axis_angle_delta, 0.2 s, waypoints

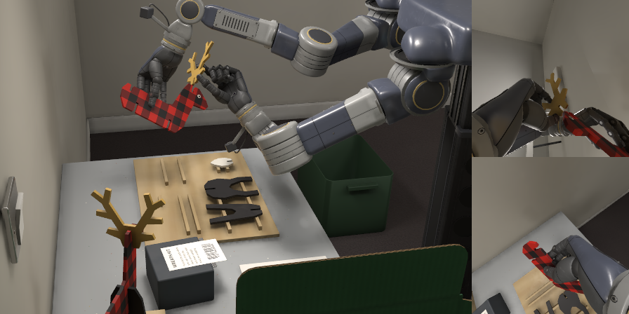R 664 88 1086, -1 70 -72, 71 -50 -50, 0, tips 14 38 124, 23 54 125, 4 52 126, -13 51 122, -27 49 109. L 555 -37 1119, 73 30 62, -13 94 -31, 14, tips 16 -27 125, 15 -68 125, 6 -45 63, -10 -43 56, -22 -41 51. Base. Camera 385 1457 1662, 5 -89 -46, -100 -6 1

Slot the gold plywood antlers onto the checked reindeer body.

right position: 0.0 0.0 0.0; gripper: 0.0; thumb: 0.1 2.7 -1.2; index: -0.3 -1.4 -0.6; middle: 0.1 -1.0 -0.6; ring: 0.1 -0.3 -0.1; little: -0.1 0.0 -0.1
left position: -0.1 0.1 -0.2; rotation: 0.41 -0.91 0.07 3.4; gripper: 0.0; thumb: 0.1 -1.2 -0.3; index: 0.2 1.2 -0.3; middle: 0.0 0.0 0.0; ring: 0.0 0.0 0.0; little: 0.0 0.0 0.0
base: 0.0 0.0 0.0
